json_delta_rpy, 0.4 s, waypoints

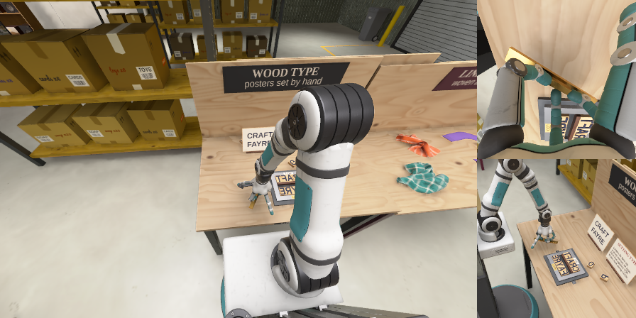R 403 27 62, 1 1 -100, 63 -78 0, 23, tips 0 -26 133, 112 -36 130, 15 23 133, -4 4 131, -113 -36 129. Base. Camera 18 179 835, 64 -7 -77, -11 -99 0

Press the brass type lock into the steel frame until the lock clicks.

{"arm": {"position": {"x": -13.4, "y": -108.2, "z": 5.8}, "rotation": {"roll": -0.7, "pitch": 0.4, "yaw": -29.2}, "grip": 0.05, "thumb": {"thumb_x": 0.0, "thumb_y": 10.6, "thumb_z": -7.2}, "index": {"index_x": 0.3, "index_y": 0.0, "index_z": -0.2}, "middle": {"middle_x": -6.5, "middle_y": -12.1, "middle_z": -7.7}, "ring": {"ring_x": 4.9, "ring_y": -4.0, "ring_z": -5.1}, "little": {"little_x": -0.4, "little_y": 0.0, "little_z": 0.2}}, "base": {"forward": -0.1, "left": -0.1, "turn_left": 0.0}}
